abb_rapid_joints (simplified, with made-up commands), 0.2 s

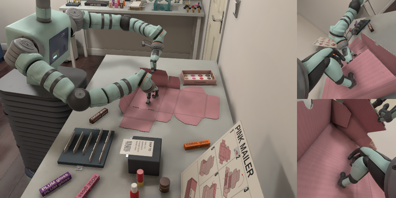R joints 69 31 -51 75 92 -68 -2, 589 -16 1, 1 1 -100, 40 92 1, 29, tips 11 11 91, 13 69 91, 5 37 62. L joints 79 50 -58 82 131 -68 -27, 574 75 116, 2 -17 -99, -12 98 -17, 29, tips 13 -11 90, 13 -67 91, 5 -37 62. Torso joints 184. Base. Camera 771 -1045 726, -16 81 -56, 98 20 1
T_ROB_R: MoveAbsJ [68.6,31.0,-50.9,74.9,92.0,-68.0,-1.7], v10, fine, tool0;
T_ROB_R: g_MoveTo 29.0;
T_ROB_R: Set_thumb [10.8,11.3,90.7];
T_ROB_R: Set_index [13.1,68.7,91.5];
T_ROB_R: Set_middle [5.5,37.0,62.1];
T_ROB_L: MoveAbsJ [79.0,50.5,-57.8,81.7,130.8,-68.0,-27.1], v10, fine, tool0;
T_ROB_L: g_MoveTo 28.6;
T_ROB_L: Set_thumb [13.4,-10.8,90.5];
T_ROB_L: Set_index [13.0,-67.2,91.4];
T_ROB_L: Set_middle [4.8,-36.8,62.4];
Set_torso [183.5];
Set_base [0.0,0.0,0.0];

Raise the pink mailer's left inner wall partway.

T_ROB_R: MoveAbsJ [68.1,30.5,-51.3,73.8,91.5,-67.6,-2.3], v30, fine, tool0;
T_ROB_R: g_MoveTo 25.1;
T_ROB_R: Set_thumb [14.5,13.9,91.7];
T_ROB_R: Set_index [12.0,64.7,93.4];
T_ROB_R: Set_middle [5.5,37.0,62.9];
T_ROB_L: MoveAbsJ [78.2,54.3,-55.6,81.7,134.8,-71.6,-28.7], v200, fine, tool0;
T_ROB_L: g_MoveTo 28.5;
T_ROB_L: Set_thumb [12.8,-10.8,90.1];
T_ROB_L: Set_index [12.9,-67.4,91.4];
Set_torso [182.6];
Set_base [0.0,-0.1,0.0];
